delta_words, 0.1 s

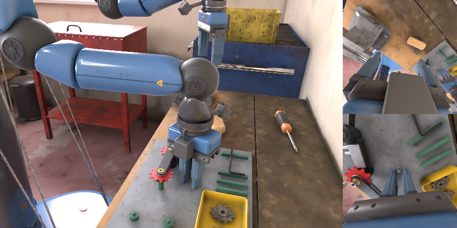R 49 382 459, 0 100 0, 80 0 -60, 17. L 113 200 783, 0 100 0, 25 0 -97, 94. Base. Camera 1202, 1 45 90, 100 -2 0

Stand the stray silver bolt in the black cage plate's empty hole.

R up 1 tipaway 0 close 4 L right 0
